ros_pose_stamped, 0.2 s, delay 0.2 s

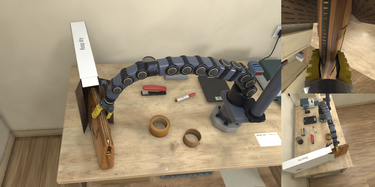R 649 74 1086, 38 8 -92, -90 -19 -38, 36. Camera 604 670 1878, -12 -66 -74, -99 11 7
pose: {position: {x: 0.6492, y: 0.0742, z: 1.0864}, orientation: {x: -0.762, y: 0.617, z: -0.125, w: 0.151}}
gripper: {position: 0.0362}

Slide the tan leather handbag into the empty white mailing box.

pose: {position: {x: 0.6491, y: 0.0744, z: 1.0798}, orientation: {x: -0.762, y: 0.617, z: -0.125, w: 0.151}}
gripper: {position: 0.0733}
